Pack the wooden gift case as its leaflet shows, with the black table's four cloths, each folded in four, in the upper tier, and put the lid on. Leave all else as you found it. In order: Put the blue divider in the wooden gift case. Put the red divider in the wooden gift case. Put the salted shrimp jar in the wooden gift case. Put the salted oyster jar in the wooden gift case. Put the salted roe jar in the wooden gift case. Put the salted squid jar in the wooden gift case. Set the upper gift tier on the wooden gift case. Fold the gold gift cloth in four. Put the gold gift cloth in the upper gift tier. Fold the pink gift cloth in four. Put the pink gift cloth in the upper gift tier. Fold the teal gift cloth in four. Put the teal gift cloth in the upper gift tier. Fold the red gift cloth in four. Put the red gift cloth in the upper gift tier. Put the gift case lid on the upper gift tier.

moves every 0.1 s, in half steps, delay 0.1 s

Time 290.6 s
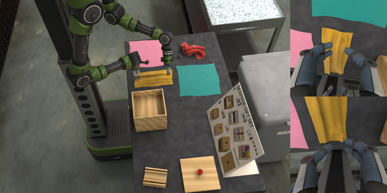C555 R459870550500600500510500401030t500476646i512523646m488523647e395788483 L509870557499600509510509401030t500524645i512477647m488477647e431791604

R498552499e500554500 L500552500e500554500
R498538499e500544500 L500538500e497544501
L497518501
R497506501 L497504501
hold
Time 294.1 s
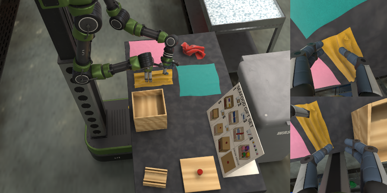C555 R482848526500600500491500400030t500476646i512523646m488523647e394800499 L509876559503600504448506414038t500509646i512454647m488454647e437800602

R550484399498534499500 L498504506497544503500
R550486399498534499500 L498508506499544504500
R550486399498534499500 L498508506499544504500
R550486399497534501500 L499508504499544504500
R546488398498534499500 L499508504496544505500
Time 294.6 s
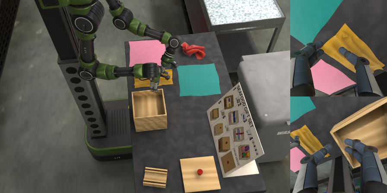C555 R492845504500600500467501406030t500476646i512523646m488523647e402802507 L509878560502600502423503436038t500509646i512454647m488454647e443798601

R540488397498534499500 L499508504496544505500
R526492395498536499500 L498508506498544506500
R512492392498536499500 L496508505499544504500
R498496389498538499500 L496508505499544504500
R492498388498538499500 L496510505499544504500
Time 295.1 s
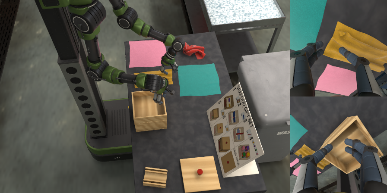C555 R499843481500600500444500417030t500476646i512523646m488523647e413804507 L509880561499600499407499464038t500509646i512454647m488454647e450794598

R488498387497538501500 L499512504500540504500
R488498387497538501500 L499514504500532504500
R490498388497538501500 L499516502501522503500
R490498388498538499500 L497520503499512502500
R490498390498536499500 L497522503500506500500
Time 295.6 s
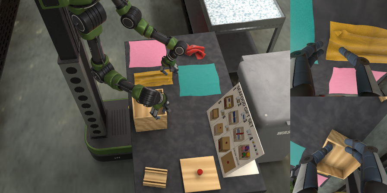C555 R496843459500600500425500434030t500476646i512523646m488523647e420804504 L509883562496600500401496487038t500509646i512454647m488454647e456790594

R488498389498536499500 L497522503
R488498393498536499500 L499520502
R490498400498534499500 L497518501
R490496422498526499500 L499512502
R492496446499518502500 L497508501
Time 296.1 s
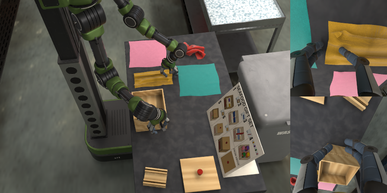C555 R494843434500600500409500459030t500476646i512523646m488523647e427804496 L509888562496600500401496490038t500509646i512454647m488454647e460788592

R495498473 L497506501
L497504501
R498498499498502499500
hold
Lm500498500
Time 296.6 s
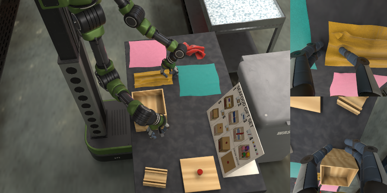C555 R493842428500600500407500464030t500476646i512523646m488523647e429803492 L509889562497600500401497489037t500509646i512454647m488455647e462787592

Li500499500
Li500498500
Lm500497500
hold
hold
R499498504
L497502503
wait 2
Li500510500m500510500
Li500515501m500515501
hold
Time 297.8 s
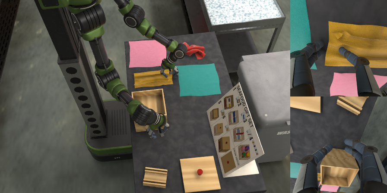C555 R493842429500600500406500465030t500476646i512523646m488523647e429803493 L509889562497600500401497489037t500509646i512455646m488455646e462787592

Li500507501m500508501
Li500501500m500503500
Li500501500m500504500
hold
hold
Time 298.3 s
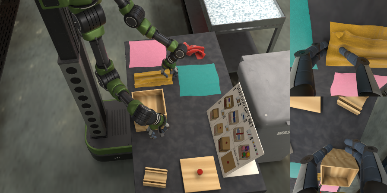C555 R493842429500600500406500465030t500476646i512523646m488523647e429803493 L510889562497600500401497489029t500509646i512465647m488461647e462787592

hold
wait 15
L490502503500500500500i500504500
Li500507500
Li500509500
L493500502500500500500
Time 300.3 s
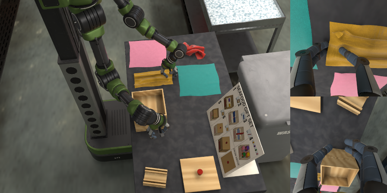C555 R493842429500600500406500465030t500476646i512523646m488523647e429803493 L510889562498600500401498490026t500509646i512468647m488462647e460788592

L493500502m500507500
Lm500509500
Li500508499m500510500
Lm500510499
Li500507499
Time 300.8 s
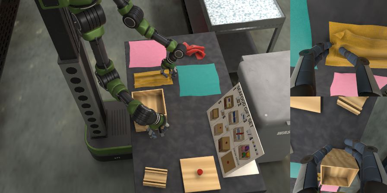C555 R493842429500600500406500465030t500476646i512523646m488523647e429803493 L509889562498600500401498490019t500509646i512477647m488468648e460788592

Li500510501m500510502
Li500510501
Li500511500m500506502
hold
hold
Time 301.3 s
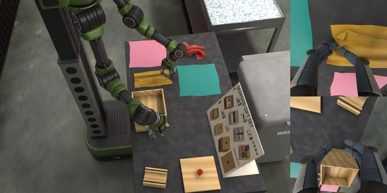C555 R493842429500600500406500465030t500476646i512523646m488523647e429803493 L510888562499600500401499490009t500509646i512489648m488476649e460788592

hold
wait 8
Lt500495500i500506499m500513497
hold
Lt500494500i500506499m500513497
Lt500495499i500507499m500509498
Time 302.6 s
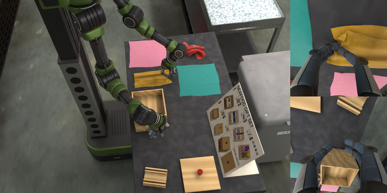C555 R493842429500600500406500465030t500476646i512523646m488523647e429803493 L510889562499600500401499490003t500507646i512493647m488481649e460788592

Lt500499499i500502499m500507499
Lm500506500
Lm500506499
Lm500507499
Lm500507499
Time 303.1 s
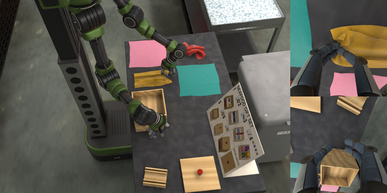C555 R493842429500600500406500465030t500476646i512523646m488523647e429803493 L509889562498600500401498490000t500506646i512494647m488492647e460788592

Lt500497499i500503499m500504499
Lt500491496i500508497m500507496
Lt500485493i500512495m500512494
Lt500484492i500513494m500513494
Lm500513494
hold
hold
Li500510495
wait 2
L497498503
L497496503501498498500
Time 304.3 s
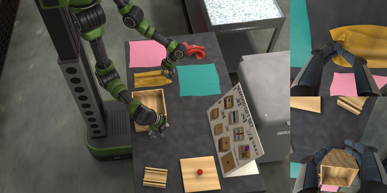C555 R493842429500600500406500465030t500476646i512523646m488523647e429803493 L509889562498600500401498490000t500504645i512498646m488493647e460788592

L496490500
L496484500500496496500
L494480500500496494500
L493478502501494492500
L493478502501494492500
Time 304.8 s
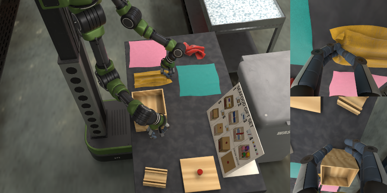C555 R493842429500600500406500465030t500476646i512523646m488523647e429803493 L509887562500600500401500488000t500503645i512498646m488493647e456791594

L493478502
L496482500500496496500
L496488500
hold
L497496501501500498500
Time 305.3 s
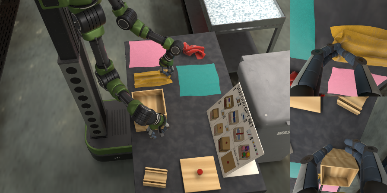C555 R493842429500600500406500465030t500476646i512523646m488523647e429803493 L508883562504600501401504484000t500503645i512498646m488493647e449795596

hold
hold
hold
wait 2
L501500503
L503502503499500502500
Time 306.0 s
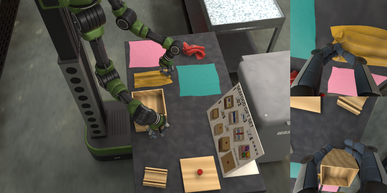C555 R493842429500600500406500465030t500476646i512523646m488523647e429803493 L508882562505600501401505484000t500503645i512498646m488493647e449795596

L508506503499502504500
L512510502499502504500
L516512502499502504500
L518512504499502504500
L518512504499504504500
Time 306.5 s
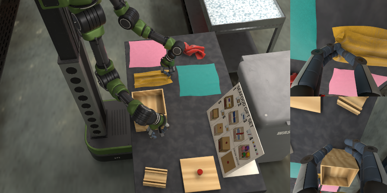C555 R493842429500600500406500465030t500476646i512523646m488523647e429803493 L510884562503600501401503485000t500503645i512498646m488493647e453792595

L516514504499504504500
L513512505499506502500
L511510504
L508508503500504500500
hold
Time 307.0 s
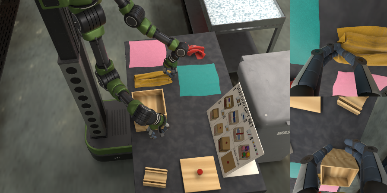C555 R493842429500600500406500465030t500476646i512523646m488523647e429803493 L513887562500600500401500488000t500503645i512498646m488493647e462786592

L501502503500502500500
hold
hold
hold
hold
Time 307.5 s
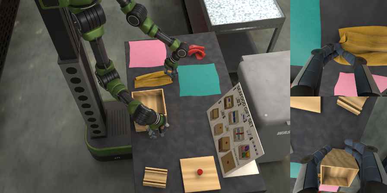C555 R493842429500600500406500465030t500476646i512523646m488523647e429803493 L515888562500600500401500490000t500503645i512498646m488493647e465784591

hold
hold
L495498502
hold
hold
hold
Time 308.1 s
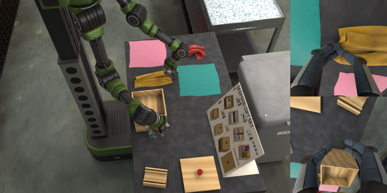C555 R493842429500600500406500465030t500476646i512523646m488523647e429803493 L514888562500600500401500490000t500503645i512498646m488493647e465784591

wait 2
Lt500488493i500509495m500512494
L499498502t500499497i500499498m500502497
Lt500516500i500485500m500487499
Lt500521501i500478501m500484500
Lt500524502i500477502m500479501
Lt500515501m500487501
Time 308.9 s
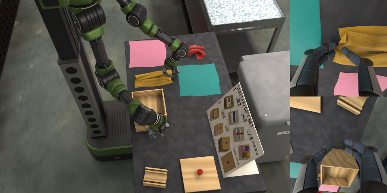C555 R493842429500600500406500465030t500476646i512523646m488523647e429803493 L515888562500600500401500490012t500515645i512487646m488485646e465784591

Lt500507500i500493500
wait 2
L499496502
L499494502
L499490502501498498500
L497486501501496496500
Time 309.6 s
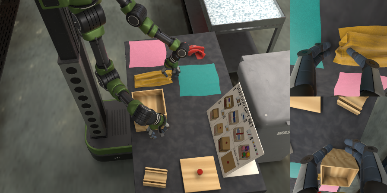C555 R493842429500600500406500465030t500476646i512523646m488523647e429803493 L515888562500600500401500490040t500529645i512472647m488472647e465784591

L494478500501490492500
L487470500502486490500
L485462501501482485500
L483458500504478484500
L481458499503474486500
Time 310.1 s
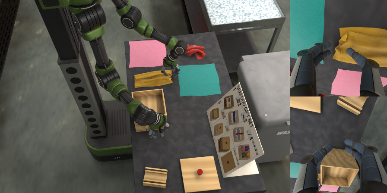C555 R493842429500600500406500465030t500476646i512523646m488523647e429803493 L514883562506600501402506482040t500529645i512472647m488472647e455792595

L480458497502472490500
L479460499502468494500
L479462499501466498500
L481462499500462500500
L481462499497462501500
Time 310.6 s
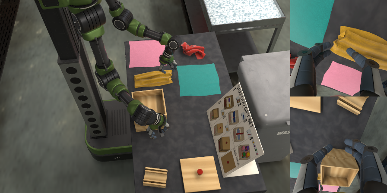C555 R493842429500600500406500465030t500476646i512523646m488523647e429803493 L510874562512599505408513462040t500529645i512472647m488472647e442798599

L479464499497462501500
L479464499497462501500
L479464499499462504500
L479462499499460504500
L479462499499460502500
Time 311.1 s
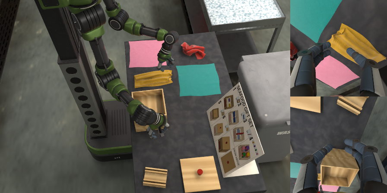C555 R493842429500600500406500465030t500476646i512523646m488523647e429803493 L506867561509599507423512438040t500529645i512472647m488472647e436800602

L479462499497460501500
L479462499497462501500
L479462499497462501500
L481466499497464501500
L483468500497468501500
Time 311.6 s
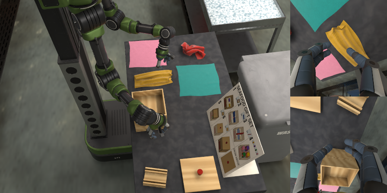C555 R493842429500600500406500465030t500476646i512523646m488523647e429803493 L503859561506600508442510419040t500529645i512472647m488472647e429802605

L485476501497476501500
L489484500500484500500
L493492502500492500500
hold
hold
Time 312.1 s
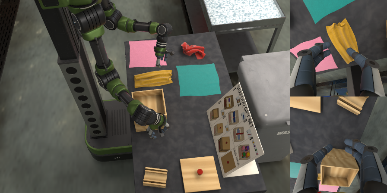C555 R493842429500600500406500465030t500476646i512523646m488523647e429803493 L500854561503600508459509409040t500529645i512472647m488472647e426803606

hold
B498500500
B488500500
B472500500
B457500500
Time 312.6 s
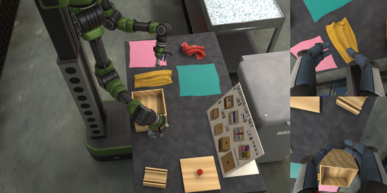C555 R492843428499600499406499465030t500476646i512523646m488523647e427803492 L498854561503600508459508409040t500529645i512472647m488472647e424803606

B450499500
B451499500
B460499500
B477500500
hold
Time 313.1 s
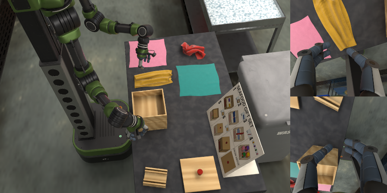C555 R465842425501600500406501465030t500476646i512523646m488523647e405803490 L472853558504600508459509409040t500529645i512472647m488472647e401803604

hold
hold
hold
hold
hold
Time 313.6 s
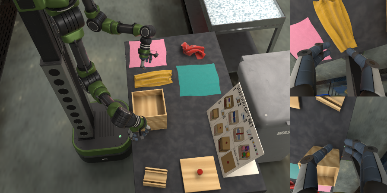C555 R469843426499600499407499465030t500476646i512523646m488523647e403803490 L475854558503600508459508409040t500529645i512472647m488472647e400803604

hold
hold
hold
hold
hold
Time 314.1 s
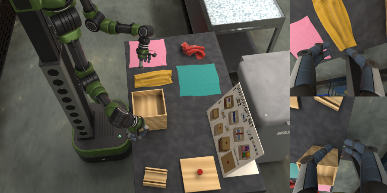C555 R468843426500600500406500465030t500476646i512523646m488523647e403803490 L474854558503600508459509409040t500529645i512472647m488472647e400803604

hold
R495498502
R497508501e501510498 L497508501e503510499
R499524502e501526498 L499526502e503526499
R499544502e500542500 L501546503e503542499
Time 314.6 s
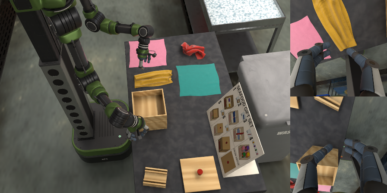C555 R467843426500600500406500465030t500476646i512523646m488523647e403803490 L474855558503600508459509409040t500529645i512472647m488472647e400803604

R499558502e499550502 L499560502e500550500
R497562501e499552502 L497562501e500552500
R497556501e500552500 L497556501e500552500
R497550501e500552500 L497552501e500552500
R497546501e500552500 L497546501e500552500
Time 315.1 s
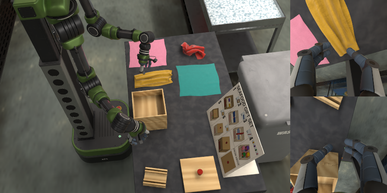C555 R468856426500600500406500465030t500476646i512523646m488523647e403813490 L474867558503600508459509409040t500529645i512472647m488472647e400813604

R497534501e501550498 L497536501e503552499
R497518501
hold
hold
hold
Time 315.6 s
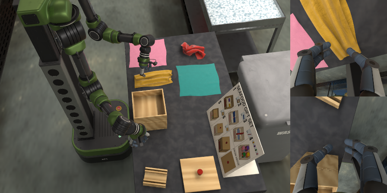C555 R468861426500600499406500465030t500476646i512523646m488523647e403822490 L474873558503600508459509409040t500529645i512472647m488472647e400822604

hold
L497502501500496500500t500506500i500494500m500494500
L494504500497492501500t500514500i500486500m500485500
L489508496496486500500t500521500i500478500m500478500
L483510494495480502500t500524500i500475500m500475500
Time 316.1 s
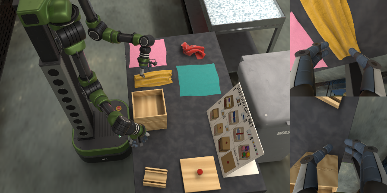C555 R467861426500600500406500465030t500476646i512523646m488523647e403822490 L474873558503600508461508408050t500535645i512467647m488467647e400821604

L479514492493474502500
L479514492493470502500
L477516492491468501500
L478516490492468499500
L478516490492468499500t500501500
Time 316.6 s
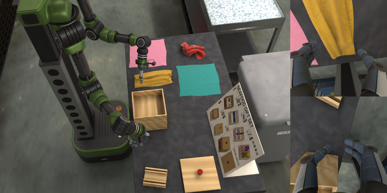C555 R467861426500600500406500465030t500476646i512523646m488523647e403822490 L469876556500600503481503402098t500558646i512442647m488443647e394822606

L478516490492468499500
L477516492492468499500
L478518490492470499500
L481518493494476500500
L485520494496482500500
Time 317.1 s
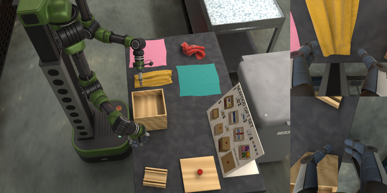C555 R467861426500600500406500465030t500476646i512523646m488523647e403822490 L465880553500600497504497400099t500559646i512442647m488442647e387823609

L490522498498488499500
L494524500498494499500
L497522501
L497520501
L497518501
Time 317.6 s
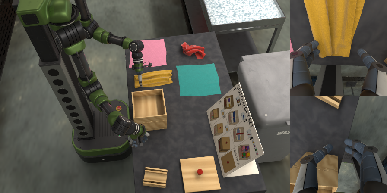C555 R468861426500600500406500465030t500476646i512523646m488523647e403822490 L464885553500600496511496401099t500559646i512442647m488442647e384823610

L497514501
L499512502
L499510502
L499508502
hold
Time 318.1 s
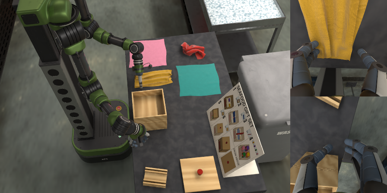C555 R467861426500600500406500465030t500476646i512523646m488523647e403822490 L464888553500600496510496401100t500559646i512442647m488442647e385823610

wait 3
Li500502500
hold
L496500500i500503500
L491500501
L484500503
L479500505
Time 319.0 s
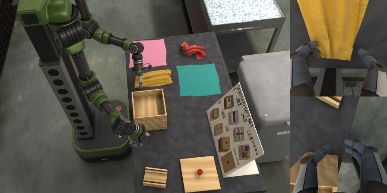C555 R468861426500600500406500465030t500476646i512523646m488523647e403822490 L463888553500600496510496401100t500559646i512441646m488442647e384823610

L476500506
L476500508
L476500508
L474500507i500500501
L472500507
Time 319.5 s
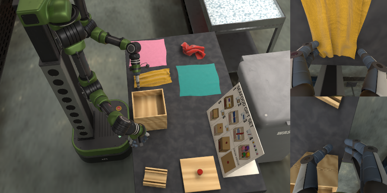C555 R467861426500600500406500465030t500476646i512523646m488523647e403822490 L459888554500600496510496401099t500559646i512444646m488442647e381823612

L474498507
L473500509i500499500
L473500509
L474500507
L474498507
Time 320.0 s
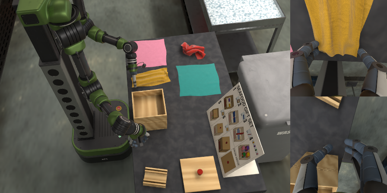C555 R468861426500600500406500465030t500476646i512523646m488523647e403822490 L453888555500600496510496401099t500559646i512443647m488442647e376822615

L474500507i500499500
L474500507
L476500506
L479498505
L483498505
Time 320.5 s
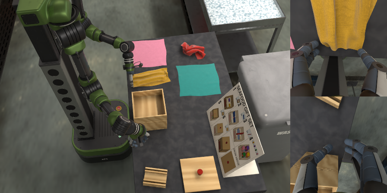C555 R467861426500600500406500465030t500476646i512523646m488523647e403822490 L448888557500600496510496401100t500559646i512442647m488442647e372821617

L488500504
L492500504
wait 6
L500500500
hold
hold
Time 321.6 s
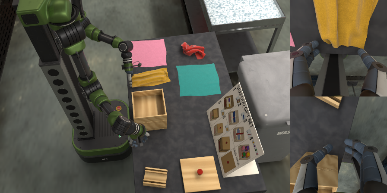C555 R467861426500600500406500465030t500476646i512523646m488523647e403822490 L447888557500600496510496401100t500559646i512442647m488442647e370821618

hold
L497494501t500494500i500504500m500505500
L497490501t500488500i500510500m500511500
L497480501t500488500i500510500m500511500
L499474502t500488500i500510500m500511500
L500470504t500488500i500511500m500511500
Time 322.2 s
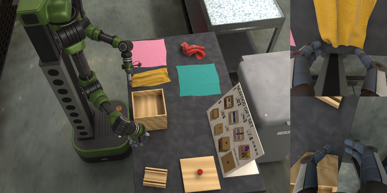C555 R467861426500600500406500465030t500476646i512523646m488523647e403822490 L447887557500600496510496401082t500549646i512450647m488451647e370821618

L504472506t500488500i500511500m500511500
L509480510502500501500t500488500i500511500m500512500
L514488514504500500500t500488500i500512500m500512500
L517494517506500500500t500488500i500512500m500512500
L519498518t500488500i500513500m500513500
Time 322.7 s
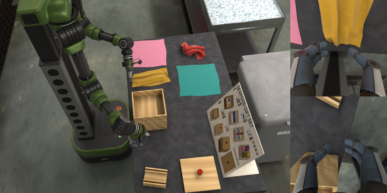C555 R467861426500600500406500465030t500476646i512523646m488523647e403822490 L448882558500600496510496401052t500534646i512464647m488465647e370821618

L519500518504500501500t500494500i500513500m500511500
L517502517504500500500t500495500i500507500m500506500
L514506514504500500500t500498499i500502499m500502499
L510510512t500493498i500504498m500504498
L504514508502500501500t500499500i500502500m500502500
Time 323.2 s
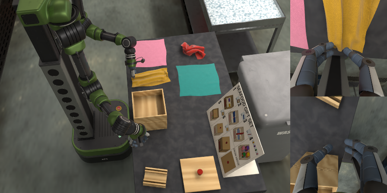C555 R468861426500600500406500465030t500476646i512523646m488523647e403822490 L452882562500600500510500401024t500521646i512480647m488480647e373822616

L500516504i500502500
L499518502
L497518501
L497518501
L497516501
